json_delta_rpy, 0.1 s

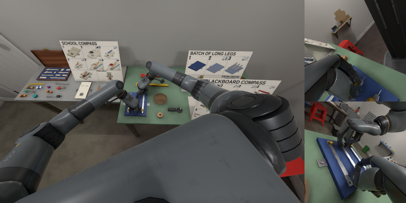R 547 -139 21, -2 15 -99, -14 98 15, 0, tips 35 77 94, 30 110 121, 6 40 65, -13 38 59. L 429 -31 34, -5 -5 -100, 72 69 -7, 4, tips 18 -37 122, 24 -58 124, 6 -56 123, -14 -43 56. Base. Head -24 61. Camera 110 -27 696, 44 -19 -88, -40 -92 0

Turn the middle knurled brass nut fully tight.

{"right": {"index": {"index_x": 0.0, "index_y": 1.0, "index_z": -0.6}}, "left": {"position": {"x": 0.3, "y": -0.1, "z": 0.0}, "rotation": {"roll": 0.0, "pitch": 0.1, "yaw": -0.2}, "grip": 0.00}}
